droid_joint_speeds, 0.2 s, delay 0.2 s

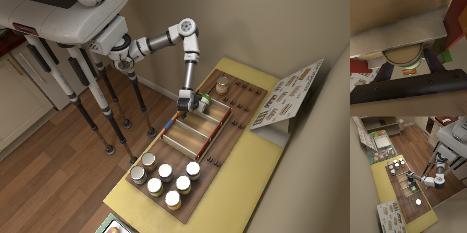R joints -38 110 114 121 101 101 21, 666 44 81, 14 69 -71, -98 19 0, 69. Torso joints 677. Base. Camera 905 -682 1093, -28 48 -83, 91 42 -6

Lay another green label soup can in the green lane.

[-0.06, 0.07, -0.07, 0.07, -0.06, 0.02, 0.00, 0.38, 0.000, 0.000, 0.000, 0.00]
